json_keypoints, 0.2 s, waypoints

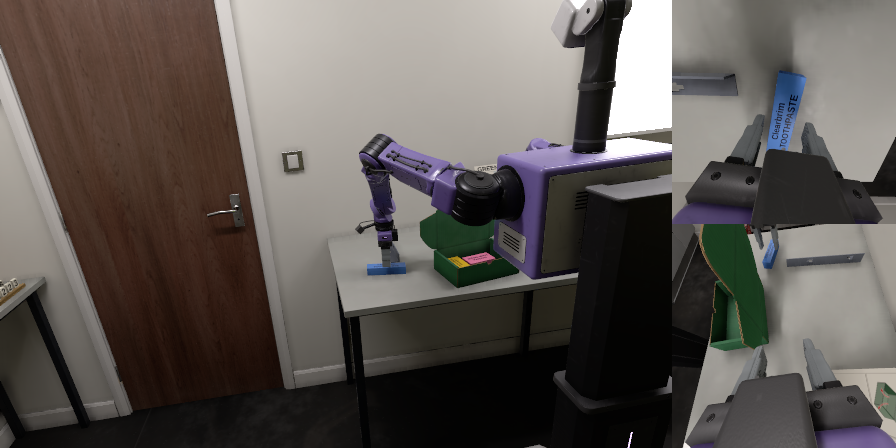R 632 -147 211, -9 70 -71, 99 13 0, 53. L 555 335 53, 0 0 -100, -97 23 0, 55. Base. Camera -716 643 695, 93 -10 -35, -14 -98 -10
{"right": {"points": [642.2, -231.5, 296.1, 595.4, -151.9, 211.1, 668.3, -142.6, 211.4]}, "left": {"points": [554.4, 335.5, 173.2, 518.3, 344.2, 53.1, 591.0, 326.7, 53.2]}, "base": [0.0, 0.0, 0.000]}

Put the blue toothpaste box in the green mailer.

{"right": {"points": [642.4, -231.5, 296.0, 595.5, -151.9, 211.1, 668.4, -142.7, 211.3]}, "left": {"points": [553.7, 334.7, 145.0, 517.7, 343.3, 24.9, 590.5, 326.1, 25.1]}}
